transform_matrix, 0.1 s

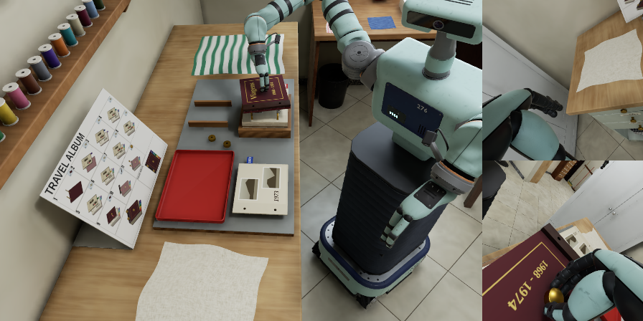R 325 -426 1052, 3 3 -100, 50 86 4, 16, tips 12 23 104, 20 51 105, 5 52 105. L 497 259 1205, 0 0 -100, -100 0 0, 81, tips 13 10 103, 18 -89 104, 3 -90 105. Base. Camera 903 391 1798, -32 -58 -75, -82 56 -8
right matrix: -0.865 0.502 0.029 0.325 0.502 0.864 0.025 -0.426 -0.013 0.037 -0.999 1.052; gripper: 0.016; thumb: 0.012 0.023 0.104; index: 0.020 0.051 0.105; middle: 0.005 0.052 0.105
left matrix: 0.002 -1.000 -0.002 0.497 -1.000 -0.002 -0.001 0.259 0.001 0.002 -1.000 1.205; gripper: 0.081; thumb: 0.013 0.010 0.103; index: 0.018 -0.089 0.104; middle: 0.003 -0.090 0.105
base: 0.000 0.000 0.000

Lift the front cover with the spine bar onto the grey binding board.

right matrix: -0.933 0.360 0.024 0.330 0.361 0.932 0.030 -0.427 -0.011 0.037 -0.999 1.053; gripper: 0.001; thumb: 0.014 0.043 0.097; index: 0.018 0.041 0.102; middle: 0.005 0.042 0.101
left matrix: 0.002 -1.000 -0.001 0.497 -1.000 -0.002 -0.002 0.259 0.002 0.001 -1.000 1.205
